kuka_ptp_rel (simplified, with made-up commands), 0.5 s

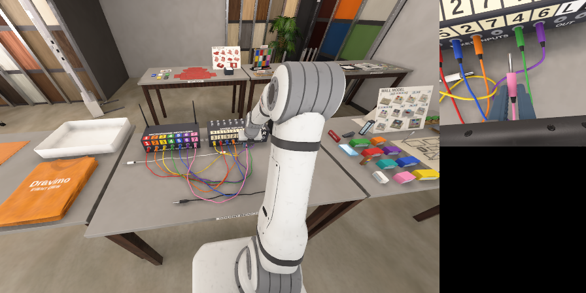R joints 10 20 115 3 26 -6, 588 -87 940, 33 -4 -94, -10 -99 0, 13. Torso joints 454. Base. Camera 6 139 1491, 73 -10 -68, -13 -99 0

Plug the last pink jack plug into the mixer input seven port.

PTP_REL {A1 -0.59, A2 5.54, A3 -3.20, A4 4.42, A5 -2.06, A6 -7.64}
GRIP(0.0)
